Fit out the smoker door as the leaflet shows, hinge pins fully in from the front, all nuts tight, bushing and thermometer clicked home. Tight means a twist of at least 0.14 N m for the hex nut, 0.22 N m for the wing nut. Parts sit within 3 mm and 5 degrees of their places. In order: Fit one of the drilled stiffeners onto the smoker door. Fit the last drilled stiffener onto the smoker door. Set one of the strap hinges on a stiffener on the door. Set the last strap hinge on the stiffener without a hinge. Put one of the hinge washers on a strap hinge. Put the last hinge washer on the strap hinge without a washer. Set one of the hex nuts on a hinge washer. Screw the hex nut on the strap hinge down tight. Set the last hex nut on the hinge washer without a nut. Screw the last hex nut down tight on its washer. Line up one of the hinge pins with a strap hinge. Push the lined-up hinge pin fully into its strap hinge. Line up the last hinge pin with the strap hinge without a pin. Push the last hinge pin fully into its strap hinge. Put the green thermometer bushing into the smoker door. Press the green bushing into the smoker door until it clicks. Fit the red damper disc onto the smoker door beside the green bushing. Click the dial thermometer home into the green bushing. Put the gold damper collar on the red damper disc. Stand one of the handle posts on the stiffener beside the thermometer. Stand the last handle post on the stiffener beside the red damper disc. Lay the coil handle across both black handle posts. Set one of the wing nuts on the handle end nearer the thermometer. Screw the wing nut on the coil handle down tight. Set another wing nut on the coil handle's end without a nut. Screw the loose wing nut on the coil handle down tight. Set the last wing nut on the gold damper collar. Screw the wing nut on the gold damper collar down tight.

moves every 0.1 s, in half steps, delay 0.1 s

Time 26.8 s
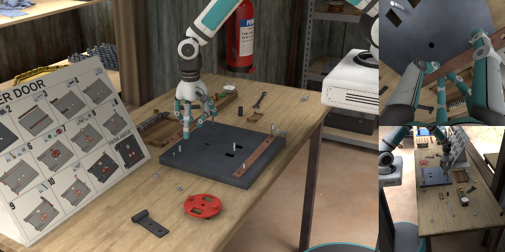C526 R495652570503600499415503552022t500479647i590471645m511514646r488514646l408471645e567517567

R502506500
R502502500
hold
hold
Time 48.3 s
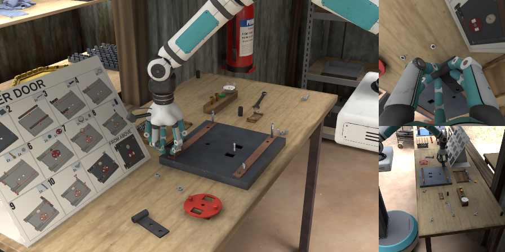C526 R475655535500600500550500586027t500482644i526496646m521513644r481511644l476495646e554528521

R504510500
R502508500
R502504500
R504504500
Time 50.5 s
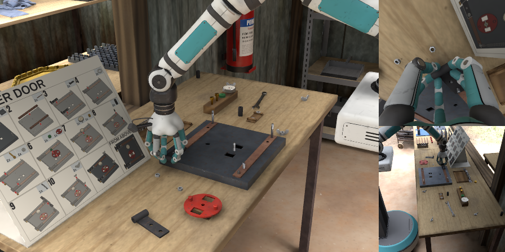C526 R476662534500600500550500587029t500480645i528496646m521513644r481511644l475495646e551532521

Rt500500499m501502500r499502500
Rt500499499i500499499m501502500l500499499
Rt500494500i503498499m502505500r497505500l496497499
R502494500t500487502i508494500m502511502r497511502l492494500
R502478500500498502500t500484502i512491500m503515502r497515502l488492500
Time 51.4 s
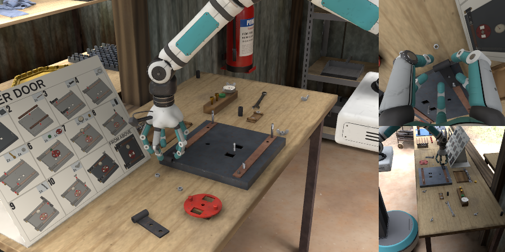C526 R475655533500600500531500595067t500459646i543486646m526534647r475532647l459487646e553528521

R493490459502408500500i499500500l499500500
R492496455502408500500r500501500
R492498453500408500500
R492498453500410500500
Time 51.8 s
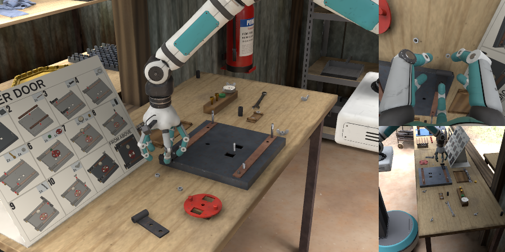C526 R473653525499600501464499593071t500456647i542486646m526535646r474535646l458486646e554527516

R492498453500410500500
R492498453500408500500
R492498453500408500500
R492498453500410500500
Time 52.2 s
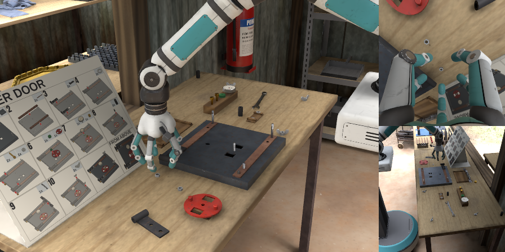C526 R471653514499600500413499549071t500456647i542486646m526535646r474535646l458486646e553528511

R492496453500410500500
R492496453500408500500
R492498453500408500500
R492498453500410500500
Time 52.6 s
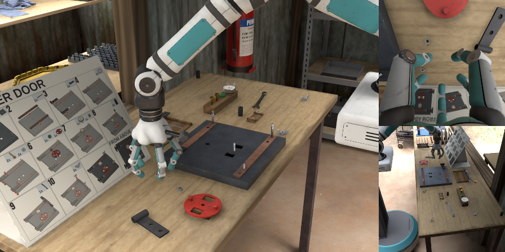C526 R469653504500600500402500482071t500456647i542486646m526535646r474535646l458486646e552529506

R492498453500410500500
R494498453500408500500
R492498451500408500500
R492496453500410500500
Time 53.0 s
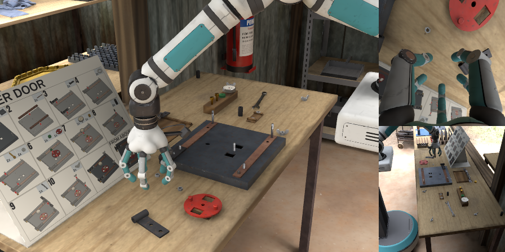C526 R466653493500600500435500424071t500456647i542486646m526535646r474535646l458486646e550532501

R492498453500410500500
R492498453500410500500
R492496453500408500500
R494498455500408500500
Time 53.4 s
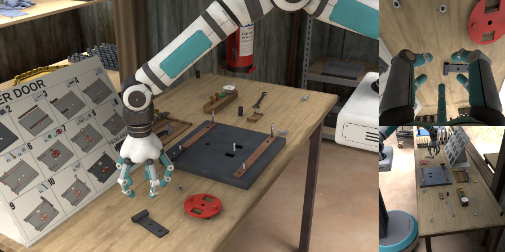C526 R464653483500600500498500400071t500456647i542486646m526535646r474535646l458486646e549535496

R494502457500410502500
R495514469500412502500
R498528482500418500500
R501534494500448500500
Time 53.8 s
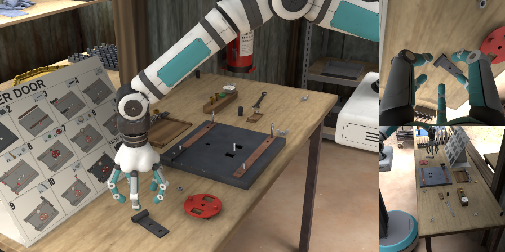C526 R462656475500600500561500420071t500456647i542486646m526535646r474535646l458486646e548538492

R502530500
R504516500
R504504500
hold
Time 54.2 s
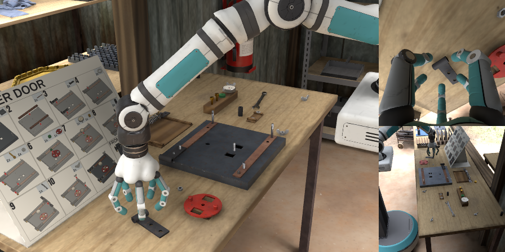C526 R462662474500600500572500431071t500456647i542486646m526535646r474535646l458486646e547543491

hold
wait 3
R502514500
R500532500
R502534500
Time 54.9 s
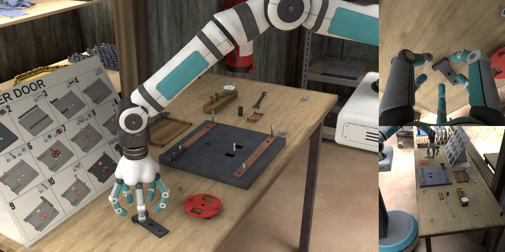C526 R462664474500600500572500430071t500456647i542486646m526535646r474535646l458486646e546544491

R502524500
R502516500
R504512502
R504506502
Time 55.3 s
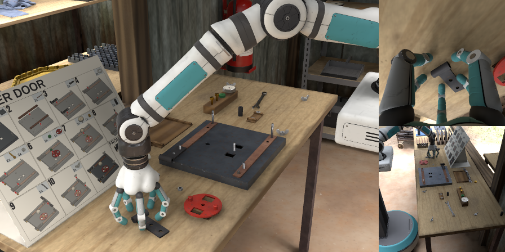C526 R462670474500600500572500430071t500456647i542486646m526535646r474535646l458486646e545548491

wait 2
Rt500503500i497501500m498498500r502498500l503501500
Rt500505500i496502500m497496500r503497500l504501500
Rt500505500i496502500r503497500
Rt500505500i496502500m497496500r502497500l504501500
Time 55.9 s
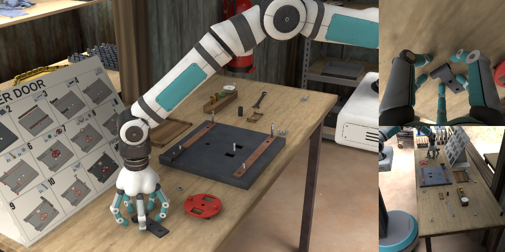C526 R462670474500600500572500430067t500459647i540487646m525534646r475534646l460487646e545549491

Rt500505500i496501500m497496500r502496500l504501500
Rt500505500i496501500r502496500l504501500
Rt500505500i496501500m497496500r502497500l504501500
Rt500505500i496501500m497496500r503497500l504501500
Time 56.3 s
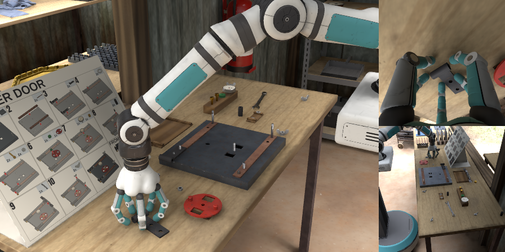C526 R462670474500600500572500430057t500465647i536488646m522530646r478530646l464488646e545549491

R502498500t500505500i496501500r503497500l504501500
Rt500505500i496501500m497496500r503497500l504502500
Rt500505500i496501500m496496500r503496500l504502500
Rt500505500i496501500m496496500r504496500l504502500
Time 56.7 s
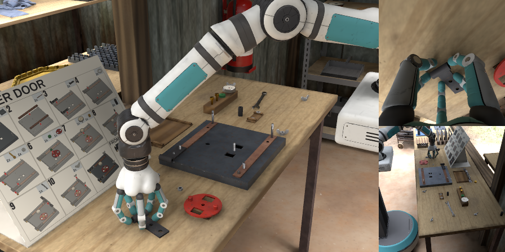C526 R462670474500600500572500430049t500471646i532490646m521527647r479528647l469490646e545549491

Rt500505500i496501500m495495499l504501500
Rt500505500i496501500m495495499r505496499l504501500
Rt500499500i500501500m494495499r505496499l500499500
Rt500499500i501500500r506495499l499500500
